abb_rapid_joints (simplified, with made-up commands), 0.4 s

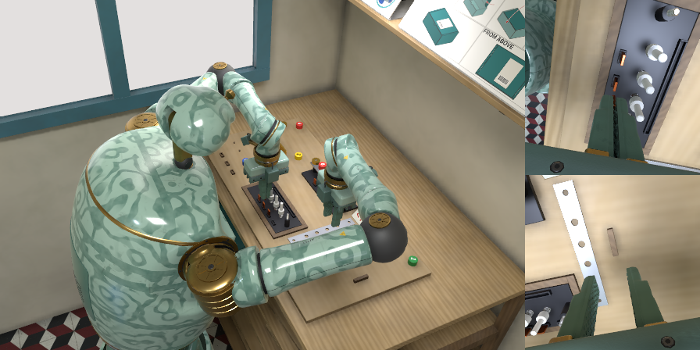R joints 120 20 -100 101 -107 100 -132, 491 -44 112, 0 0 -100, 1 -100 0, 30. L joints 107 39 -88 133 130 -112 40, 384 128 84, -1 0 -100, 100 1 -1, 2. Torso joints 197. Base. Camera -89 -834 1080, 33 68 -65, 91 -41 2
T_ROB_R: MoveAbsJ [120.4,19.7,-99.9,100.6,-107.0,99.6,-132.3], v10, fine, tool0;
T_ROB_R: g_MoveTo 29.6;
T_ROB_L: MoveAbsJ [107.3,39.3,-88.0,132.8,130.2,-111.6,40.3], v10, fine, tool0;
T_ROB_L: g_MoveTo 1.8;
Set_torso [196.8];
Set_base [0.0,0.0,0.0];

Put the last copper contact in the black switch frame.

T_ROB_R: MoveAbsJ [119.6,23.5,-101.8,101.7,-108.0,98.3,-134.5], v100, fine, tool0;
T_ROB_L: MoveAbsJ [105.2,27.8,-90.1,126.6,125.1,-108.7,44.2], v200, fine, tool0;
T_ROB_L: g_MoveTo 0.0;
Set_base [-0.1,0.0,0.0];
